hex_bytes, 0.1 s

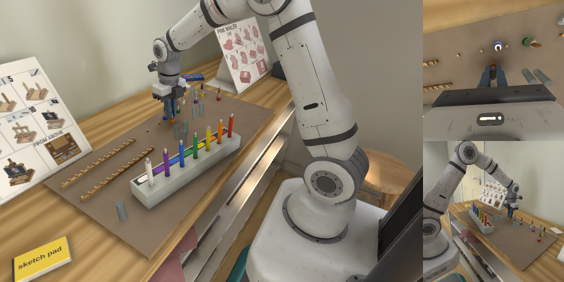R -122 444 755, 0 100 0, 61 0 79, 12. Base. Camera 502, 3 59 81, 100 -5 0

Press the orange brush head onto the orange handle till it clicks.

73D7E2749800800800ED0800800800
